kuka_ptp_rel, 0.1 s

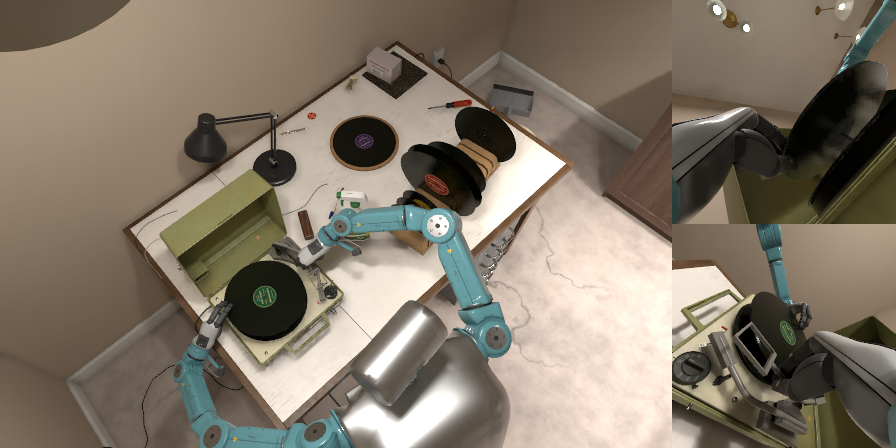R joints 126 15 -126 77 -20 33 107, 599 13 167, 22 13 -97, -3 99 13, 0, tips 15 42 123, 21 52 125, 4 50 125. L joints 61 50 -65 54 20 76 48, 614 289 151, 54 -82 -19, 1 23 -97, 0, tips 15 -39 125, 22 -55 125, 3 -53 126. Torso joints 198. Base. Camera -55 234 1609, 44 -22 -87, -52 -85 -5

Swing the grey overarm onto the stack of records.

R: PTP_REL {A1 2.49, A2 -2.03, A3 -2.73, A4 2.80, A5 0.88, A6 -5.74, A7 4.79}
R: GRIP(0.6)
L: GRIP(0.0)
